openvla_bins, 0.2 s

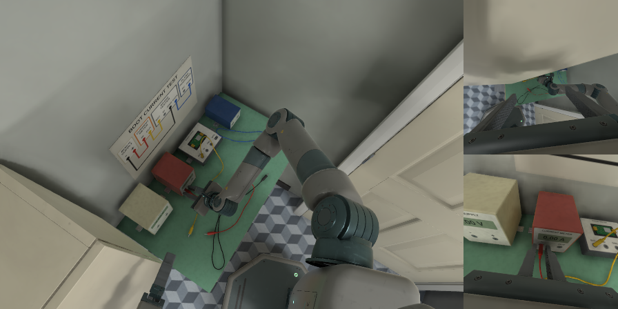R -179 153 1296, -61 -9 79, 55 -77 33, 22. L -175 308 767, 5 -30 95, 39 -87 -30, 128. Base. Camera 1311, 3 -38 -92

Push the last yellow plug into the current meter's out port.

129 128 128 128 128 128 44 128 128 128 128 128 128 255 128 128 128
